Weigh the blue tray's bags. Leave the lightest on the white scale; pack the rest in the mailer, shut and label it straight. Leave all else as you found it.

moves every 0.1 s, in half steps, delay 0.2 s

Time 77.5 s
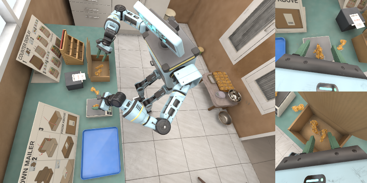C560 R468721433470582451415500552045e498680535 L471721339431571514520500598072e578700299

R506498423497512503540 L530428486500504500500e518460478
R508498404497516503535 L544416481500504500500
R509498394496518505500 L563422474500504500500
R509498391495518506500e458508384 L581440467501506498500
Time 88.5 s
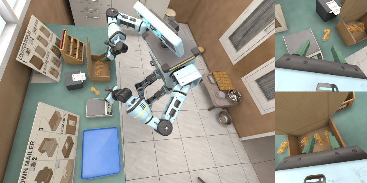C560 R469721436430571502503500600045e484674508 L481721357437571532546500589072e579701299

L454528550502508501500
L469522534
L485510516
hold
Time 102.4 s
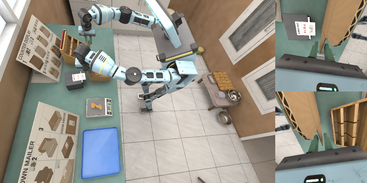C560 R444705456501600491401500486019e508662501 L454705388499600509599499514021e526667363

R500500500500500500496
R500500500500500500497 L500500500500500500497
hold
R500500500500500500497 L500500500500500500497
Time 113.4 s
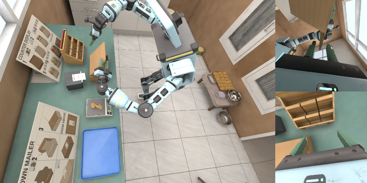C560 R443710471455589493484500599104e515655536 L479691409494486599421440487035e553702324

hold
hold
hold
hold
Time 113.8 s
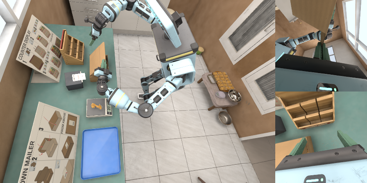C560 R443710471455589493484500599104e515655536 L479691409494486599421440487002e553702324

hold
R499500497 L502500501
R498504480 L510508502499500508500
R496508457 L521518502497500516500
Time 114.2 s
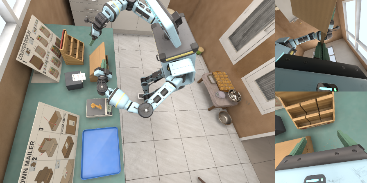C560 R443710471455589493484500599104e515655536 L479691409494486599421440487002e553702324

R495514430 L531528504498500525500
R494518413 L537538505496500531500
R492520401 L541550506495502537500
R492518401 L541556506494502541500
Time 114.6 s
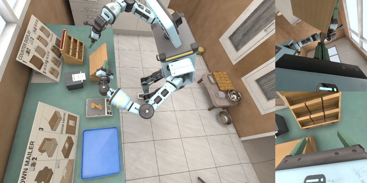C560 R443711465455589493485500599104e512656529 L482694409495487599427433488002e556704323

R494526413 L535556504494500539500
R495534426 L529554504494500534500
R496540438 L519544502495500526500
R497542446 L513532501498500519500
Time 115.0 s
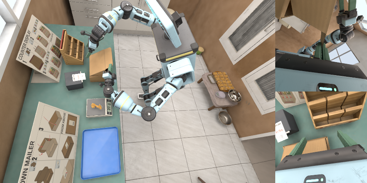C560 R441717442455589493484500599104e508660510 L492706411499492600452413492002e561710321

R500542465 L504518500500500511500
R503542482 L500510500499500506500
R507538494e500510496 L500512500495500526500
R509534499 L504520502491500551500
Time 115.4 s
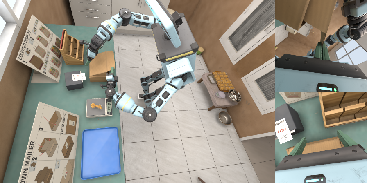C560 R441726430455589493485500599104e508666498 L495713411500494600466406494002e564714322

R504518500 L502524501491500561500
R502506501 L500526500490500563500e503508503
L496522500490500563500
L492518499491498561500
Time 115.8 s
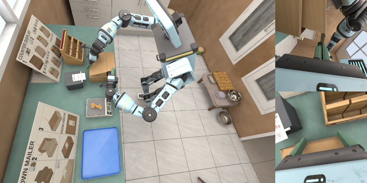C560 R442732430455589493484500599104e508668497 L496716412501499600491400499002e564715323

L487514499492498560500
L486510498491498557500
L484506497492498555500
L482504497492498555500
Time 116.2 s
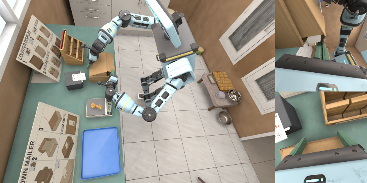C560 R442732430455589493484500599104e508668498 L495721411501507600536407506002e564717324

L479502498493500553500
L477498497494500550500
L479496498495498543500
L482496497495498537500
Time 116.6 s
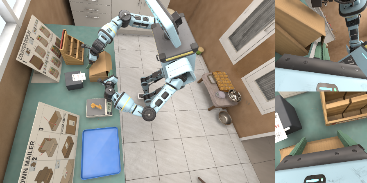C560 R443733430455589493484500599104e508668498 L491722411496513599573433512002e563718325

L486496498497500527500
L492496499498500514500
L500490500503498493500
L508484501507498468500
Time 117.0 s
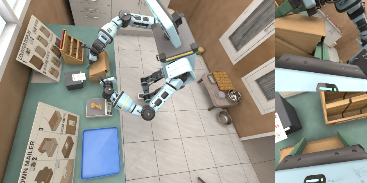C560 R443733430455589493485500599104e508668498 L487722410493516598588455514002e562719327

L514478502510500446500
L514474502513500434500
L514472502512500431500e496480490
L512470503513500434500e496478490
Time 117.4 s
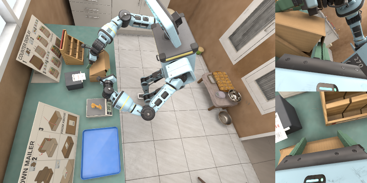C560 R443733430455589493484500599104e508668498 L488719410495514599576436513002e562717326

L508474501511500444500e497484492
L504478500508500456500
L502488501505500474500
hold
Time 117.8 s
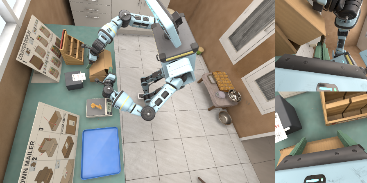C560 R443733430455589493484500599104e508668498 L491713411500507600536407506002e561713324

hold
hold
L500500500502500501526
hold
hold
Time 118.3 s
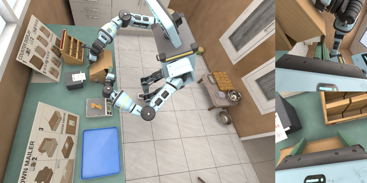C560 R443733430455589493484500599104e508668498 L491711411501505600525403505002e560712323

hold
hold
hold
L500500489
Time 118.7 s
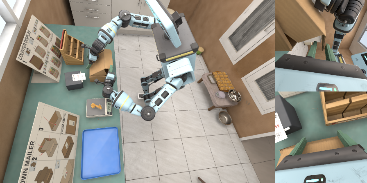C560 R443733430455589493485500599104e508668498 L491711411501504600525403504028e560713324

L499498471
L500494454497500501500
L501488446495498502500
L505472458487496510500
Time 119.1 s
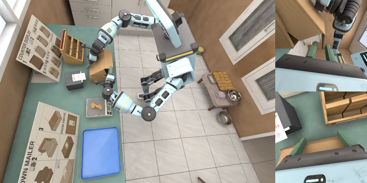C560 R443733430455589493485500599104e508668498 L491711408501504600525403504028e561712323

L509448484477496518500
L509444508468494525472
L505464528461492529500
L501482539461492531500
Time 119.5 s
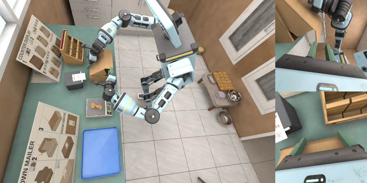C560 R443733430455589493484500599104e508668498 L492704400498514599532406514028e564705317

L496492544461492531500
L494500545459492530500
L496500546459492530500
L494500545459492530500
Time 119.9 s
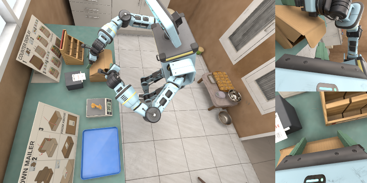C560 R443733430455589493485500599104e508668498 L492699409484544589552427545000e561695315

L494498545461492531500
L495496543461492531500
L493496543459490530500
L491498542461490531500
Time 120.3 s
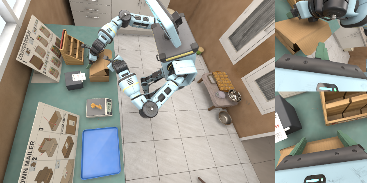C560 R443733430455589493485500599104e508668498 L491699419467562571562458566000e554684318

L492502540461492529500
L492510529471494522500
L491524516484496513500e480490526
L491526505493498506500
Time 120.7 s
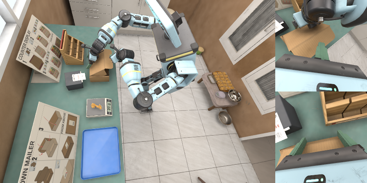C560 R443733430455589493485500599104e508668498 L489699427448571549564493577000e544675328

L496512500
L500504500
hold
hold
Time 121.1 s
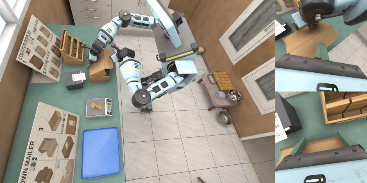C560 R443733430455589493485500599104e508668498 L488703428445571544563500578000e541674331

hold
L497518501
L495532502
L493534501
L493528501503500503500
L494526499504500506500
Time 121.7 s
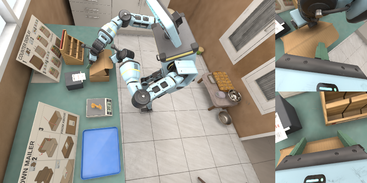C560 R443733430455589493485500599104e508668498 L487707429445571544563500578000e541677331

L492526499504500506500
L490526498504500506500
L486526496506500507500
L484524497508500508500
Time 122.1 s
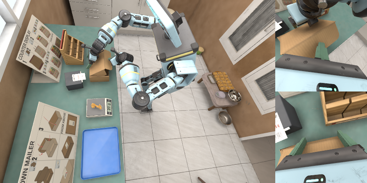C560 R443733430455589493484500599104e508668498 L486712429443568546563500578000e542682331

L484524497506498507500
L482522497502498505500
L482522497e500508500
L486526498e499508502
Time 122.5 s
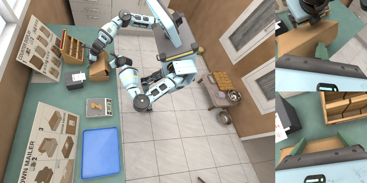C560 R443732430455589493484500599104e508667498 L483717428440563549563499578000e544687329

L492528499e499510502
L498528499e502516501
L502528501e504520502
L503526499e504516502
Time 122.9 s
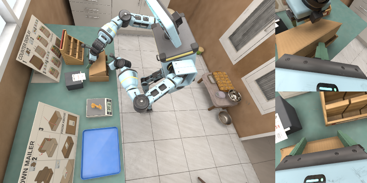C560 R442732430455589493485500599104e508668498 L482722428439562550563500578000e544689329

R501500498 L506524501
R496486498 L518512503
R492468503 L529494504
R492454523 L526460505
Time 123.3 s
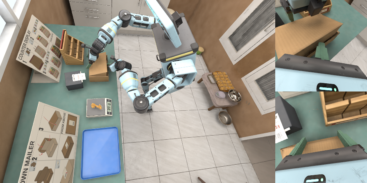C560 R442732430455589493485500599104e508668498 L484727429439562550563500578000e545693329

R495454548 L512434503e493460497
R499458574 L483432499498500495500e485446505
R506464589 L457446495493500491500e479446513
R508468595 L440474492491502490500e478460521
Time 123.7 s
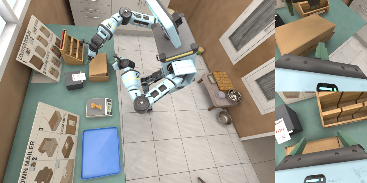C560 R441724435455589493485500599104e508663502 L488720429438562549562500578000e545690328

R507468596 L439498491490500487500e480474522
R508468595 L462520493493500491500e486492518
R508470588 L492536499e495508507
R508476569 L510542502e503522499
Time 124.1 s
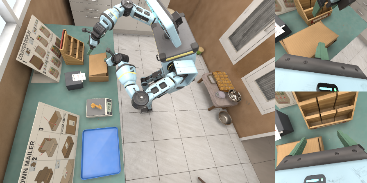C560 R442716455455589493484500599104e510657522 L477713427444569545563500578000e540681333

R505482545 L514542502
R501492522 L513542501
L509540499
L504524500
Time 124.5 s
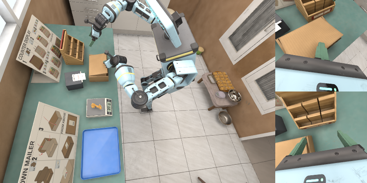C560 R443710470455589493484500599104e515655536 L477721428445570545563500578000e540685333

hold
hold
hold
L500508500
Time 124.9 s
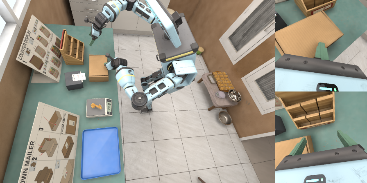C560 R443710471455589493484500599104e515655536 L478726428445570545563500578000e541688333

L500512500
L500514500
L500512500
L500512500
L500512500
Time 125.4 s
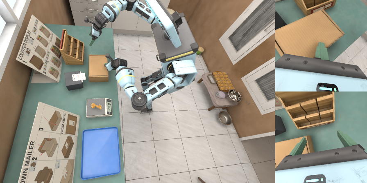C560 R443710471455589493484500599104e515655536 L478728428445570545563500578000e541689333

L500510500
hold
L498500499500500500500
L500502500499500497500
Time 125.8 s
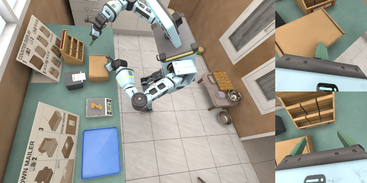C560 R443710471455589493484500599104e515655536 L478729428444570545563500578000e541690333

hold
hold
L500502500500500500500
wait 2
L501490498
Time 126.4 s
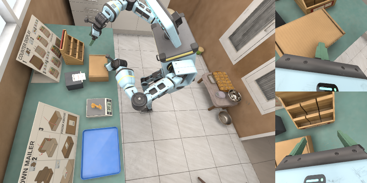C560 R443710471455589493484500599104e515655536 L478729428445570545563500578000e541690333

L499474497
L501454487
L504444471498500499500
L508442451
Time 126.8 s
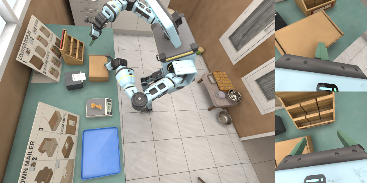C560 R443710471455589493484500599104e515655536 L478727427445570545563500578000e541688333

L511442433e539462449
L512444427e548464444
L512448427e547468450
L509458439
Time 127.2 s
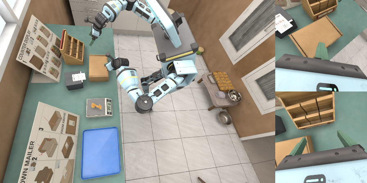C560 R443710471455589493484500599104e515655536 L480713415445571544562500578000e546681325

L505468457
L504480476
hold
hold
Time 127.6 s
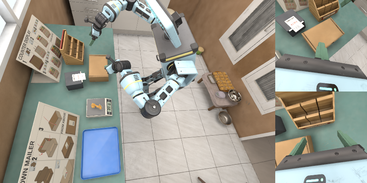C560 R443710471455589493484500599104e515655536 L482705404445571544563500578000e555676316

hold
hold
L492484494512492497534
L481468490527484494500
L470460483535478489500
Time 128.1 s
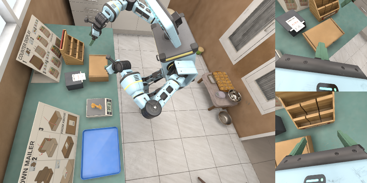C560 R443710471455589493484500599104e515655536 L482704403445571545562499578000e556676316

L464460478540474487500
L459468474542474488500
L453478472542474488500
L450488470542472488500e505516498
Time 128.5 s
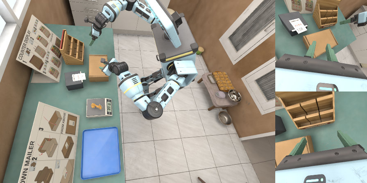C560 R443710471455589493484500599104e515655536 L476696400443563552549476584034e558677314

L451500468542472488500e509514495
L456512470541472489500e508522497
L463524475542472488500
L471534481542474488500
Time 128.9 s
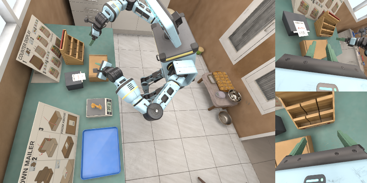C560 R443710471455589493484500599104e515655536 L465694392436550558525442577034e559680313

L478546484542474488500
L483554488542472488500
L487558490541472489500
L490560493541474489500
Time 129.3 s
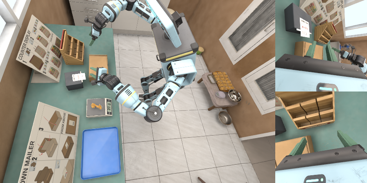C560 R443710471455589493484500599104e515655536 L459702389428538558504418558034e561688313

L488560493542474488500
L487562490542472488500
L488562488540472487500
L491552490535476489500e521580533
